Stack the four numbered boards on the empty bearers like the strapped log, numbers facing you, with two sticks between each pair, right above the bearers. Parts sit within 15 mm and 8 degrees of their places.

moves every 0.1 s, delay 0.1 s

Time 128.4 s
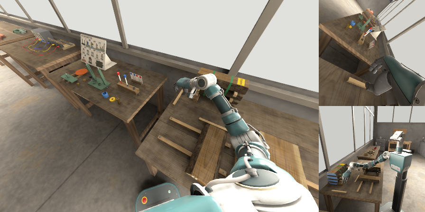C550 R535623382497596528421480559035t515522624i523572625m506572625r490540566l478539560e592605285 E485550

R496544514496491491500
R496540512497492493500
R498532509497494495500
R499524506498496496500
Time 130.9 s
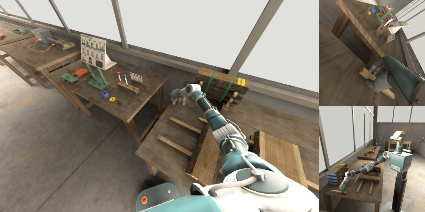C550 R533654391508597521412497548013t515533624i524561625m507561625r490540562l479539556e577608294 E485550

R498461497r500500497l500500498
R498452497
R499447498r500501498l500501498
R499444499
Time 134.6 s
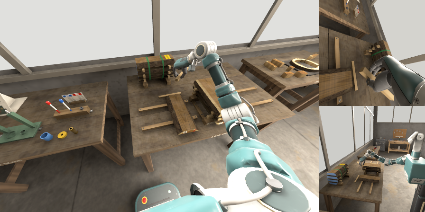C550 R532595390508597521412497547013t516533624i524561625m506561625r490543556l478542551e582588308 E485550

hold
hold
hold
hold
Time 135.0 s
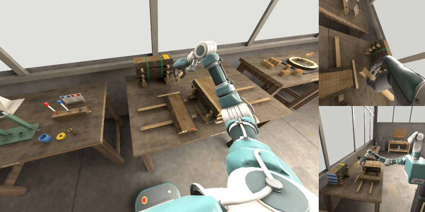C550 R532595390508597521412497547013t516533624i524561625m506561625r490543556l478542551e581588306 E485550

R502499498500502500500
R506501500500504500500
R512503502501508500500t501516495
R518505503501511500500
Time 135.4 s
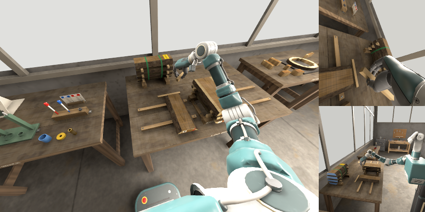C550 R534596391509597521414497551013t516533624i524561625m506561625r490543556l478542551e582588306 E485550

R524507504500514500500
R527508506500517500500
R529508507501518499500
R530509506501518499500
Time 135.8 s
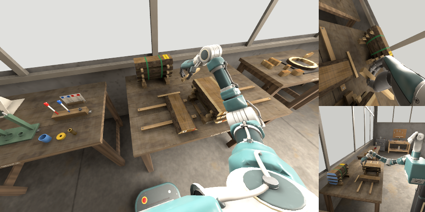C550 R545599394513597518428497569013t515533624i524561625m506561625r490543556l478542551e586589303 E485550

R530508506501519500500
R530509506500519500500
R529508506500518500500
R529509506501517499500
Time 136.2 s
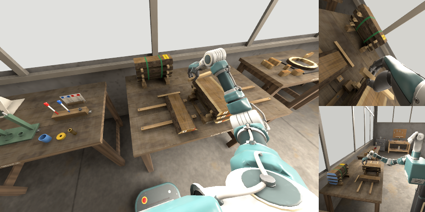C550 R559604397518597514450497587013t515533624i524561625m506561625r490543556l478542551e589590300 E485550

R526510506501515499500
R521511504501512499500
R514511503500508500500
R508511501500505500500
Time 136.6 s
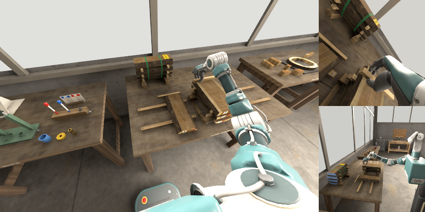C550 R570609400521597510469496595013t515533624i524561625m506561625r490543556l478542551e590590299 E485550

R504509500
R501506499
hold
hold
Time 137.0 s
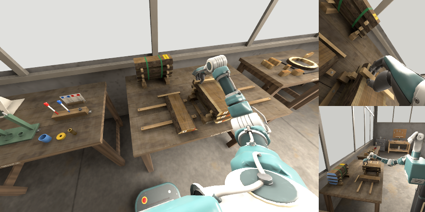C550 R572613401521597510472496596013t515533624i524561625m506561625r490543556l478542551e590592298 E485550

hold
hold
hold
R499499499
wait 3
R500500499500498500500t501508498i499496499m500496499
R501501499500497500500t500501500i500499500m500499500
R502502499500498500500t500499500i500501500m500501500
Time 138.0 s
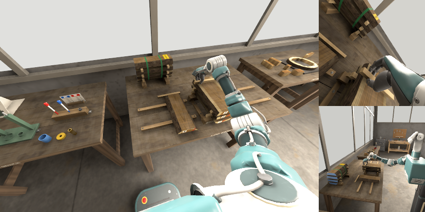C550 R571613401521597510471496596013t515532624i524561625m506561625r490543556l478542551e590592298 E485550

Rt500499500i500502500m500502500
R499500499t500499500i500502500m500502500
Rt500498500i500503500m500503500
Rt500492500i500510500m500508500r500499504l500499503
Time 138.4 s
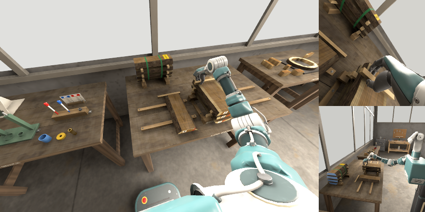C550 R572614401520597510469496595018t515530624i524563625m507563626r490543556l478542551e591592298 E485550

R499498498t500492500i500511500m500508500r500499503
R499496498i500510500r500498506l501498506
R499493498i500503500r500499504l500499503
R498489498i500499500l500500503
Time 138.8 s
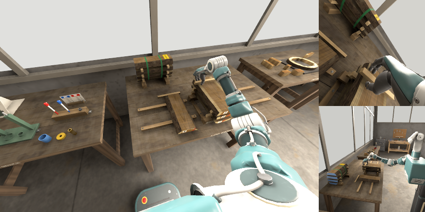C550 R572613401520597510469497595035t515523624i524574625m507571626r490541560l478540554e591592298 E485550

R497486498i500497500r500500502l500500502
R495487498r500500502
R492492498r500500502
R484497499500500501500r500500502l501500501
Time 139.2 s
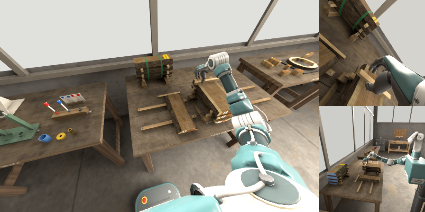C550 R571608401520597510469497595035t515522624i524572625m507572626r490541564l478540558e591590299 E485550

R475503499500500502500
R465511500499500503500
R457518501499500504500r500500501l500499501
R453522502499500504500
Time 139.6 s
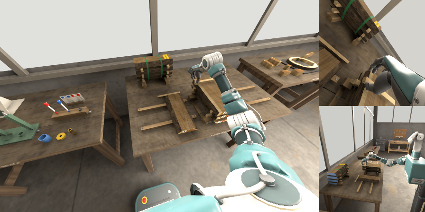C550 R561610401517598509469496595035t515522624i524572625m507572626r490541565l479540559e586592301 E485550

R453525502499501504500
R453526502499501504500
R453526502499500504500
R453525502499500504500
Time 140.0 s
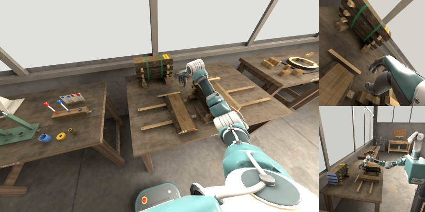C550 R540621402511599507470497595035t515522624i524572625m507572626r490540566l478539560e575598303 E485550

R452525502500500504500
R453526502500501504500
R454526502499501504500
R457525502499500504500
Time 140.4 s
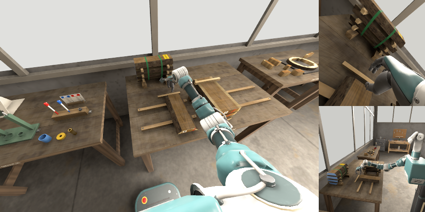C550 R520633403506600505471497596035t515522624i524572625m507572626r490540566l478539560e562603305 E485550

R462523502500500504500
R472520501500500503500
R481516500500500502500
R490511499
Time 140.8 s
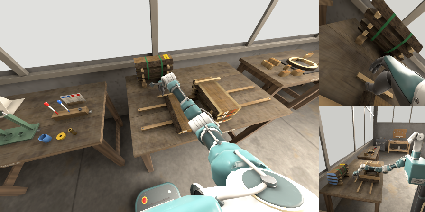C550 R504643404500600503471497596035t515522624i524572625m507572626r490540566l478539560e551604306 E485550

R496507499
hold
hold
hold
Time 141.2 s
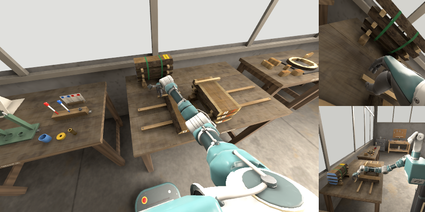C550 R501647404499600503472497596035t515522624i524572625m507572626r490540566l478539560e548605306 E485550

R500509499500501500500t500505500i500494500m500494500
R500517499500502500500t500511500i500489500m500488500
R499518498t500511500i500488500m500487500
R499513499t500510500i500494500m500494500
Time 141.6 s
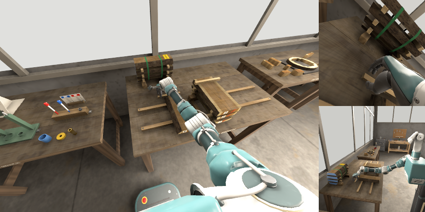C550 R501651404499600503473497596024t515527624i524566626m507566626r490540566l478539560e547606305 E485550

R499508499t500498500i500494500m500499499
R500504499t501506498i499497499m499495498r500500499l501500499
R500502499t502513496i499494498m499492497r500500497l501500497
R500500498t502520493i498493497m499491496
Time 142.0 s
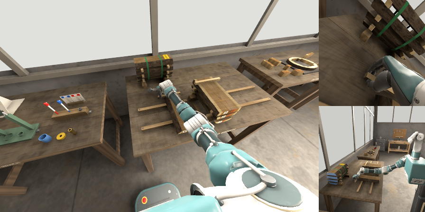C550 R501655404499600503473497596015t515530625i524559626m506560625r490540566l479539559e546606305 E485550

R500495498r500500497l501500497
R501487498t502520493i498492497m500491496r500500497
R503475496t502518494i499490497m500490496r500500497l501500498
R505464494r500500497l500500498
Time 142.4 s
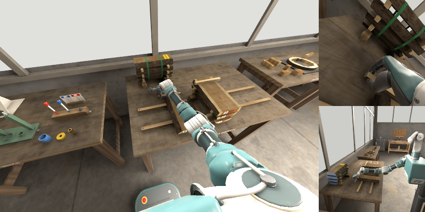C550 R501653404499600503473497596013t515532624i523560626m506560625r490540562l479539556e547606305 E485550

R507455492e516493504
R509450491i498491497r500501497l500501498e517490505
R510448491
R510447491
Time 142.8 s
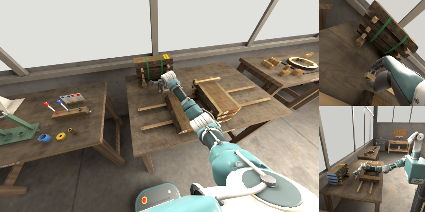C550 R505635401499600504473496596013t515532624i524559626m507560626r490540559l479539553e554604306 E485550

R510447491r499501498l500501499
R511448490
R514451489
R517457486r500502499l500501499
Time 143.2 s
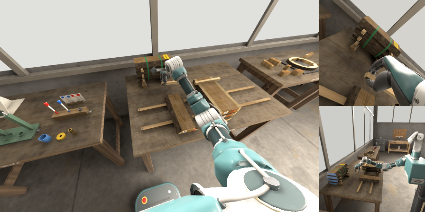C550 R510612398499600504473496596013t515532624i524560626m507560626r490542557l479541552e559599309 E485550

R522467482
R528476477
R535487472
R540495469
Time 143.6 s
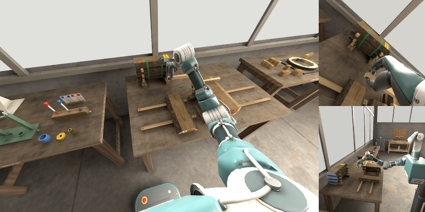C550 R520597390499600504473496596013t515532624i524560626m507560626r490543556l478542551e567596308 E485550

R542499468
R542500467
R542500467
R542500468499500500500
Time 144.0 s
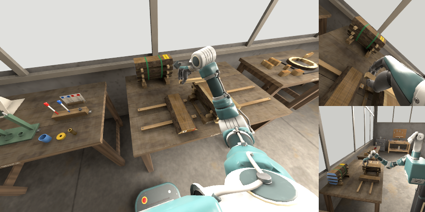C550 R538596378499600504473496596013t515532624i524560626m507560626r490543556l478542551e583599298 E485550

R542500468
R542500467
R542502468
R541505469
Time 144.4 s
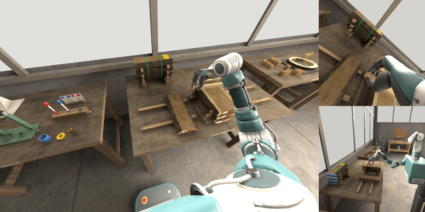C550 R557596364499600504473496596013t515532624i524560626m507560626r490543556l478542551e598599284 E485550

R538511470
R535517472e505516462
R529522477e498519467
R523524482
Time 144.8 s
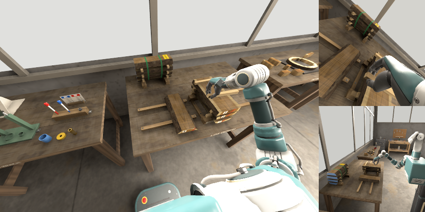C550 R575601352499600504473496596013t515532624i524560626m507560626r490543556l478542551e605604267 E485550

R514521489t501518494
R507517493
R503512497
R500507499
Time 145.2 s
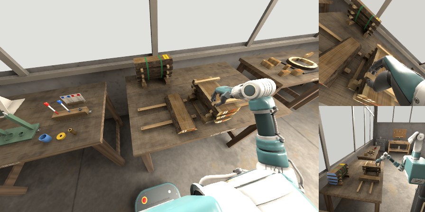C550 R582611348499600504473496596013t515532624i524560626m507560626r490543556l478542551e604609257 E485550

hold
hold
hold
R500501498500499500500t500509497i499495498m499495498
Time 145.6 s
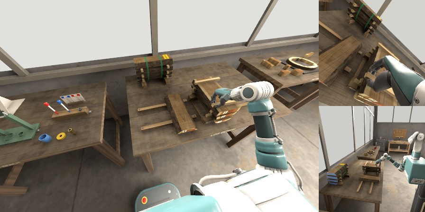C550 R582613348499600504473496596013t515532624i524560626m507560626r490543556l478542551e603610256 E485550

R501503498t501500500i500499500m500499500
R501503499500499500500t500499500i500501500m500501500
R500502499t500499500i500502500m500502500
Rt500499500i500503500m500503500
